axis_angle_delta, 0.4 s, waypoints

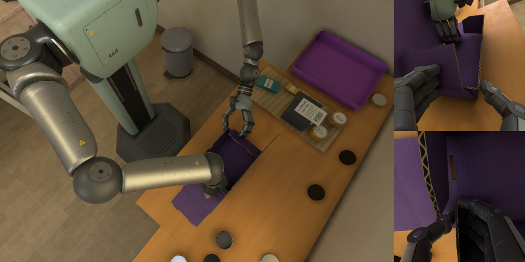R 600 -103 21, 17 1 -99, 4 100 2, 0, tips 0 -11 144, 23 5 143, 0 4 146, -23 4 145. L 509 123 77, 38 -79 -49, -87 -13 -47, 65, tips 0 42 145, 23 -39 147, 0 -41 147, -23 -39 147. Base. Camera 618 -242 957, -24 28 -93, 76 66 0

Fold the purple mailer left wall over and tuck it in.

right position: -0.1 -0.2 -1.6; rotation: -0.39 -0.56 0.73 0.6; thumb: 0.0 1.8 -0.8; index: 0.0 -0.6 0.0; middle: 0.0 -0.8 -0.4; ring: 0.0 -0.5 -0.2
left position: 1.5 -0.9 -0.3; rotation: 0.99 0.02 0.16 14.0; gripper: 6.2; thumb: 0.0 0.0 0.0; index: 0.0 -0.1 0.0; middle: 0.0 0.2 0.0; ring: 0.0 0.0 0.0
base: 0.0 0.0 0.0
